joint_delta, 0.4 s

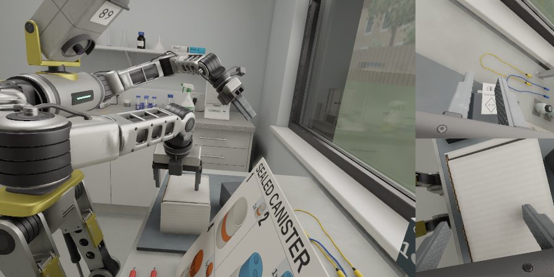R joints 89 46 -90 111 -80 71 -29, 408 -90 114, -2 37 -93, 100 4 -1, 94. L joints 116 34 -103 93 -104 60 85, 604 112 283, 70 -15 -70, 18 -91 38, 28. Torso joints 448. Base. Camera 497 -713 424, -3 96 -27, 100 5 8

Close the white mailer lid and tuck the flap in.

R533536532529543523564430 L314449587274738401213500 B500500500
